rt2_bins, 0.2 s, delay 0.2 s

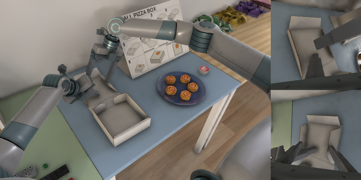R 731 104 804, -1 46 -89, 2 -89 -46, 100. L 696 133 759, 30 -59 -75, -18 -81 56, 0. Base. Camera 71 332 1421, 59 -39 -71, -54 -84 1

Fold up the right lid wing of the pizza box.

0 128 130 123 128 128 128 56 128 128 128 128 128 128 254 128 128 128
